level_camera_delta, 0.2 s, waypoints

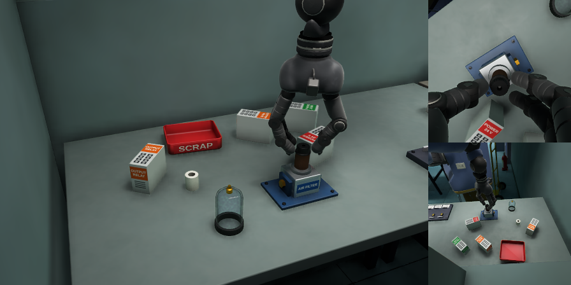R 171 365 657, 0 100 0, -97 0 25, 29, tips 0 -27 177, 15 25 178, -15 25 178. Camera 482, -1 48 88, 100 1 0

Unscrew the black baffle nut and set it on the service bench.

R500500500500504499499t500500500i500500500m500500500
